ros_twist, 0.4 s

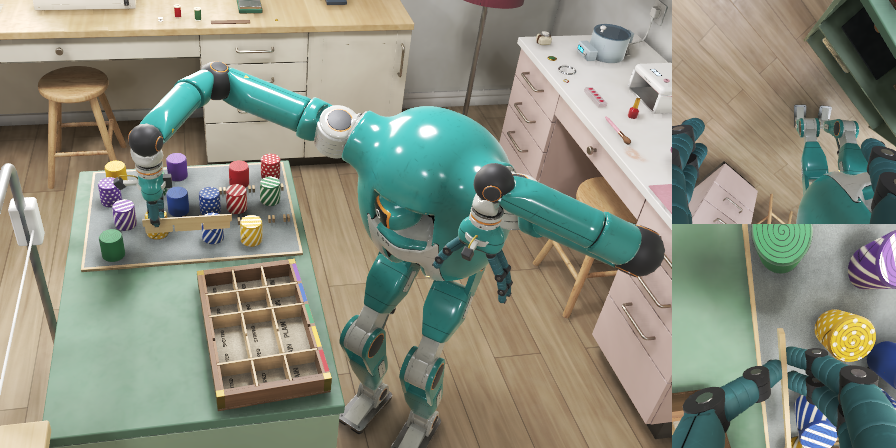R 465 -493 117, -4 -4 -100, -71 -70 6, 0, tips 0 -8 144, 12 7 146, -12 7 146. L 329 251 248, -1 -1 -100, 0 -100 1, 126, tips 0 75 145, 12 -74 147, -12 -74 147. Base. Camera 1407 573 1242, -67 -40 -63, -55 83 6

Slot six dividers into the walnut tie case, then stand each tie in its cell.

right_twist: {linear: {x: 0.084, y: 0.206, z: 0.026}, angular: {x: -0.01, y: -0.01, z: 0.03}}
right_gripper: {position: 0.000}
right_thumb: {thumb_x: 0.000, thumb_y: 0.000, thumb_z: 0.000}
right_index: {index_x: 0.000, index_y: 0.000, index_z: 0.000}
right_middle: {middle_x: 0.000, middle_y: 0.000, middle_z: 0.000}
left_twist: {linear: {x: 0.000, y: 0.000, z: 0.000}, angular: {x: 0.00, y: 0.00, z: 0.00}}
left_gripper: {position: 0.126}
left_thumb: {thumb_x: 0.000, thumb_y: 0.000, thumb_z: 0.000}
left_index: {index_x: 0.000, index_y: 0.000, index_z: 0.000}
left_middle: {middle_x: 0.000, middle_y: 0.000, middle_z: 0.000}
cmd_vel: {linear: {x: 0.000, y: 0.000}, angular: {z: 0.000}}
